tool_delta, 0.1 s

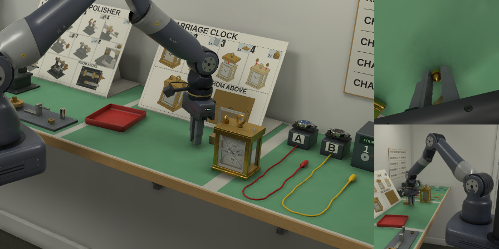R 66 675 1585, -1 100 -1, -41 0 91, 16. Camera 697, 2 37 93, 100 -6 0

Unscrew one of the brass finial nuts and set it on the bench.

R500499508500500500484
